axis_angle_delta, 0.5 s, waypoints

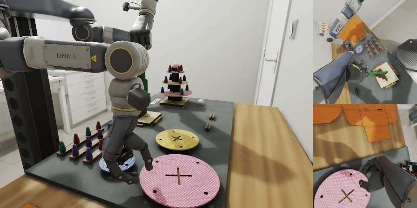R 652 -286 63, 40 35 -85, -65 -55 -53, 22, tips 15 28 124, 24 65 125, 6 65 125, -10 40 67, -21 39 59. L 461 89 293, 0 17 -99, -1 99 17, 0, tips 15 -45 123, 23 -50 125, 8 -50 125, -10 -41 64, -22 -40 58. Base. Camera 822 -595 326, -38 88 -30, 92 39 0

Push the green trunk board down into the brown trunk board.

right position: 0.0 0.0 -0.1; rotation: -0.78 0.38 0.50 0.4; gripper: 2.2; thumb: 0.0 0.0 0.0; index: 0.0 -0.1 0.0; middle: 0.0 0.1 0.0; ring: 0.0 0.0 0.0; little: -0.1 0.0 0.0
left position: 0.0 0.0 -5.2; rotation: 0.99 -0.13 -0.04 0.1; thumb: 0.0 -0.6 -0.2; index: 0.0 0.3 -0.2; middle: -0.1 0.3 -0.2; ring: 0.0 0.0 -0.3; little: 0.1 0.0 -0.4
base: 0.0 0.0 0.0
